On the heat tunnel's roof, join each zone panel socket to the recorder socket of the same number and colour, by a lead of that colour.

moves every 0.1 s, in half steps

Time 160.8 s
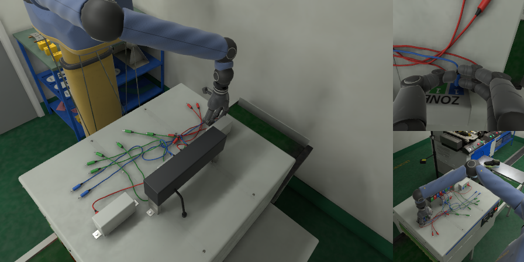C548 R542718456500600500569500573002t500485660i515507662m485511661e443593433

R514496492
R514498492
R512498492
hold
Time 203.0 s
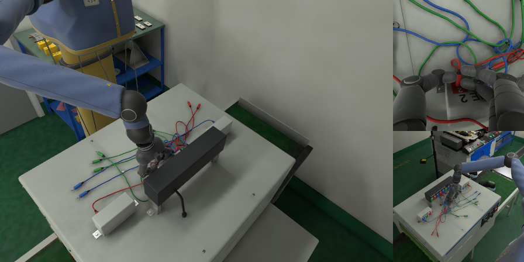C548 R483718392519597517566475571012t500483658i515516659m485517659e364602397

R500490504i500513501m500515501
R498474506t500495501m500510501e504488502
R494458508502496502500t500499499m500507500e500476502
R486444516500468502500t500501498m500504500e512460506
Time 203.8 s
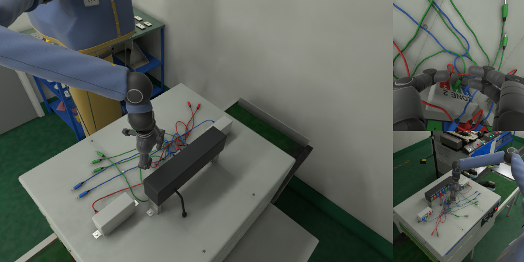C548 R477706399506598521519478596037t500470659i515529660m485530660e368589400

R475494541494404502500m500498500e550454517
R477494541494404502500e549454519
R481496541494404500500e545458519
R483494540494404498500e539456519
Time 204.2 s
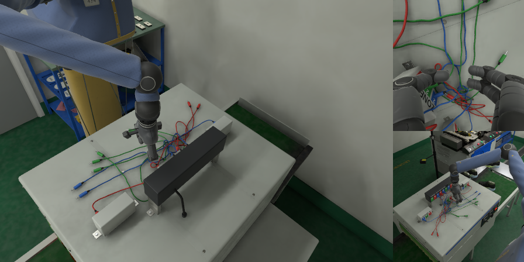C548 R472706406492598516453482586036t500470659i515529660m485529660e376579403

R483494538494404498500
R481496539496404496500
R481496539496404496500
R481494539498406494500
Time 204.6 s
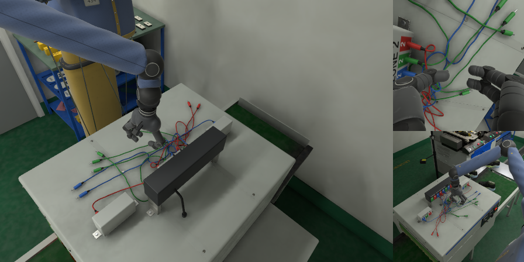C548 R468706413488599506411487544036t500470659i515529660m485528660e380570406

R483496538498406494500e488498498
R481494539500404494500e478502495
R481496539502404494500e478492499
R481494539502406494500e466508491
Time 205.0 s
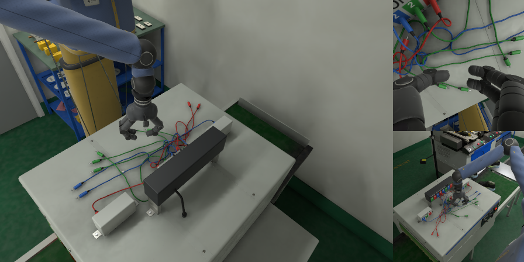C548 R464705421492600497406492468036t500470659i515529660m485528660e376567407

R481496543502406496500e462524485
R479498543504406496500e466512491
R479500543506406496500e468504495
R477500547506406498500e460528485
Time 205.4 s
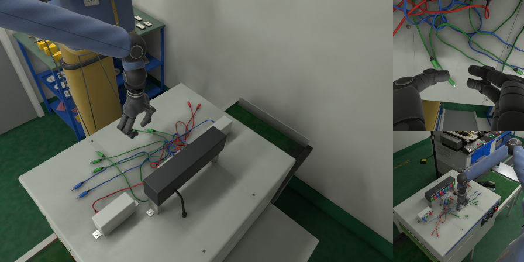C548 R460705429498600496448496415036t500470659i515529660m485528660e369569405

R475502551506410498500
R473512553504428500500
R477518549504452500500
R485524534502476500500
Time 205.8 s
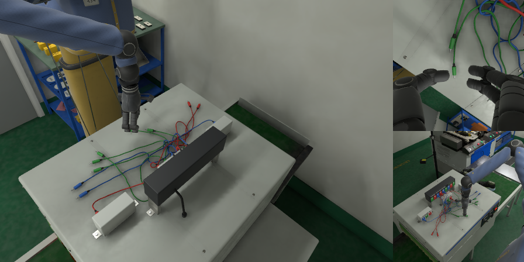C548 R455707438500600499494499400036t500470659i515529660m485528660e365573403

R494522516
R498514508
R498506504
hold
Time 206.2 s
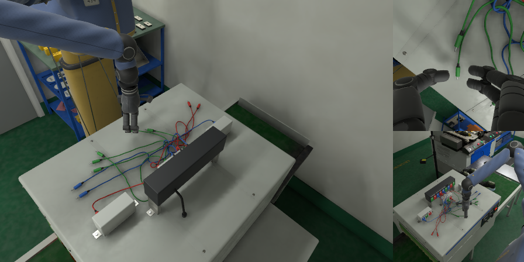C548 R454711441501600499501499400036t500470659i515529660m485528660e365576402

hold
hold
hold
R502508504500498500500t500504500i500496500m500496500
R502522504502498502500i500495500m500495500
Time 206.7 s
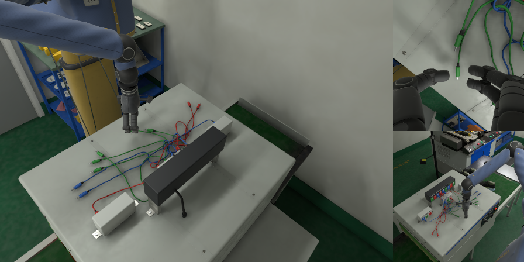C548 R454712441501600499500499400036t500470659i515529660m485528660e365576402

R500532502502498502500t500504500i500495500m500495500
R500532502500498502500t500503500i500495500m500495500e510520496
R500528502t500503500i500495500m500495500e508516496
R500522504t500503500i500495500m500495500e504516496
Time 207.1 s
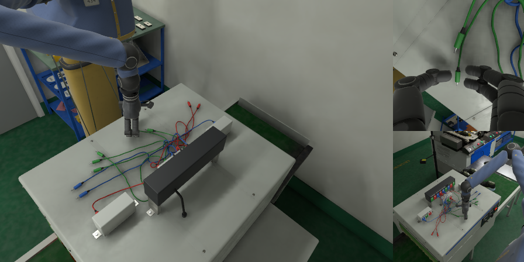C548 R454719440499600500502500400024t500475659i515522660m485521660e369580402

R500514506t500503499i500495500m500495500e500514496
R498508506t500504499i500495500m500495500e500508498
R500502504t500504500i500495500m500495500e498504498
Rt500504500i500495500m500495500e494508496
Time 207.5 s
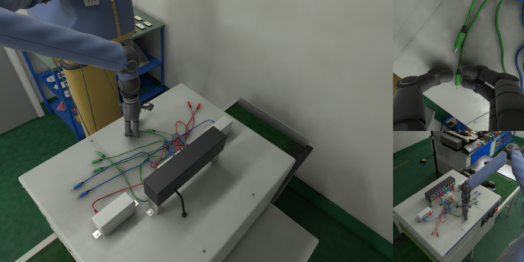C548 R454722441499600500502500400014t500480658i515516660m485516660e369581402

Rt500504500i500495500m500495500
Rt500504500i500495500m500495500
Rt500504500i500495500m500495500
Rt500499500i500495500m500499500
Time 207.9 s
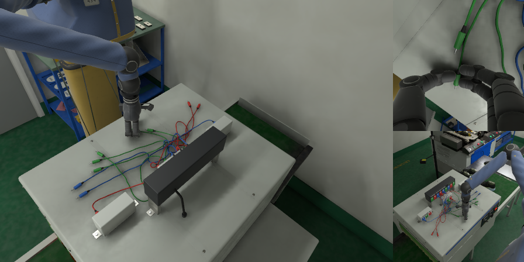C548 R454722441499600500502500400004t500484659i515510660m485511660e369582401

Rt500503498i500498499m500497498
Rt500505498i500497498m500496498
Rt500505498i500498498
hold
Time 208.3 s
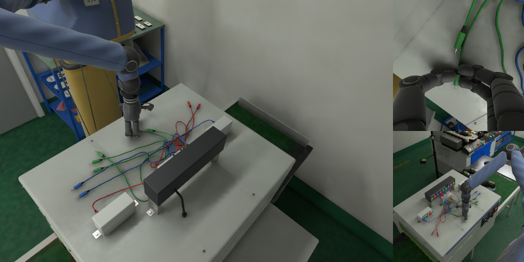C548 R454722441499600500502500400003t500484659i515509660m485511660e369582401

R500494502t500506497i500497498m500495498
R500478502i500496498
R502460500500504500500
R508442488498530500500t500507496i500495497m500493497
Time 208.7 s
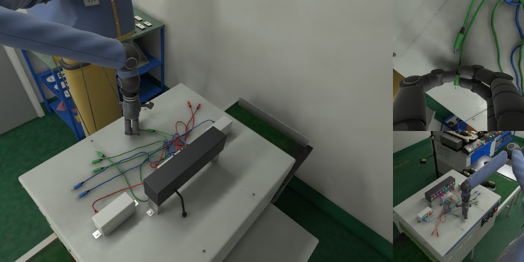C548 R454718440500600500501500400003t500484659i515509660m485511661e368579402

R515434474496562500500e490470508
R521438465494582502500e500472508
R523450463494592502500t500509496i500494497m500492496e508484506
R523462461494594504500e514496504
